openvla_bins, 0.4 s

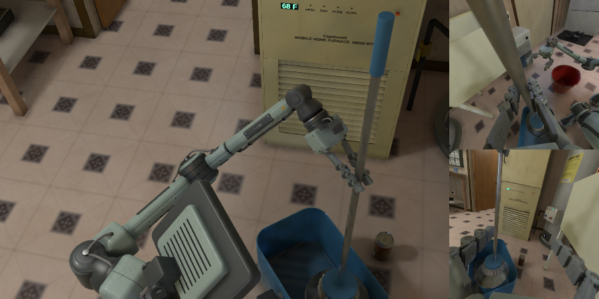R 447 374 1230, 6 -72 69, 100 0 -8, 116. L 317 74 1221, 59 81 0, -75 54 -37, 17. Camera 1898, -9 -64 -76

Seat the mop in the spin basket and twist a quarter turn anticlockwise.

128 128 128 128 128 128 255 128 128 128 128 128 128 0
